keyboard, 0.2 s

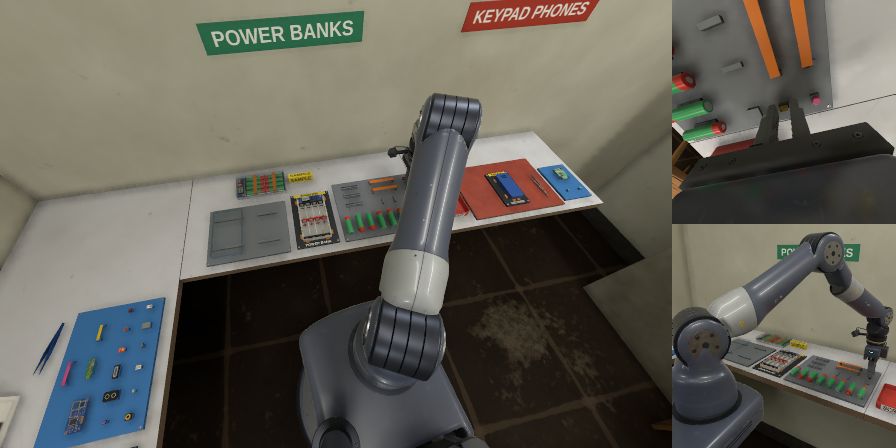R 267 713 659, 0 100 -1, -21 1 98, 19. Base. Camera 1526, 0 83 56, 100 0 0

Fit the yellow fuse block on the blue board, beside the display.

> f2
